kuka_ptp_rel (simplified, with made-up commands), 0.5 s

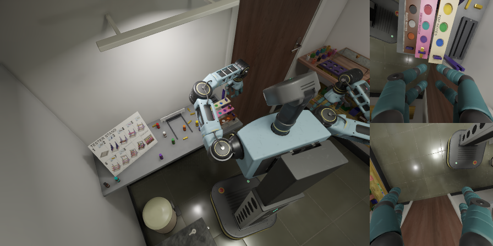R joints 108 133 -83 139 -83 112 97, 193 -453 214, 0 1 -100, 2 100 1, 112, tips 19 -66 131, 19 66 131, -19 66 131, -19 -66 131. L joints 107 3 -103 76 -79 82 95, 497 -48 197, 14 2 -99, 90 40 14, 16, tips 18 17 131, 19 -16 131, -19 -16 131, -19 16 131. Torso joints 662. Base. Camera -241 421 1061, 58 -11 -81, -29 -95 -8

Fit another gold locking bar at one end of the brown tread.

R: PTP_REL {A1 -0.01, A2 0.05, A3 -0.07, A4 -0.14, A5 -0.08, A6 -0.05, A7 -0.19}
L: PTP_REL {A1 -0.33, A2 17.94, A3 -3.31, A4 5.96, A5 -1.83, A6 -3.03, A7 12.92}
L: GRIP(16.1)
